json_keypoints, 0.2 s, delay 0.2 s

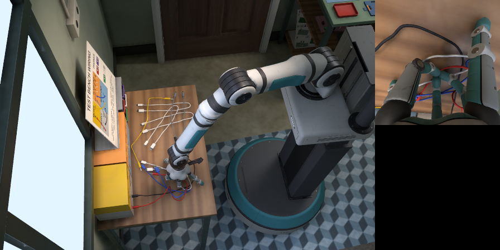R 606 155 787, 0 0 -100, 65 76 0, 0, tips 0 -4 134, 101 -33 139, 5 7 134, -7 6 128, -101 -33 139. Base. Camera 628 781 2360, -5 -49 -87, -99 11 0
{"arm": {"points": [606.1, 155.6, 906.7, 599.7, 147.7, 786.7, 612.6, 163.0, 786.7], "thumb": [0.0, -4.4, 133.9], "index": [101.2, -32.5, 139.2], "middle": [5.3, 7.4, 134.3], "ring": [-7.3, 6.3, 128.0], "little": [-101.0, -32.7, 138.7]}, "base": [0.0, 0.0, 0.000]}

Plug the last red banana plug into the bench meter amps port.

{"arm": {"points": [589.7, 159.3, 956.8, 580.9, 154.1, 836.9, 598.5, 163.6, 836.8], "thumb": [0.0, 8.8, 120.4], "index": [100.4, -32.3, 139.8], "middle": [-4.4, -6.0, 122.6], "ring": [-2.9, 4.1, 124.2], "little": [-92.5, -30.2, 143.7]}, "base": [0.2, 0.0, 0.000]}
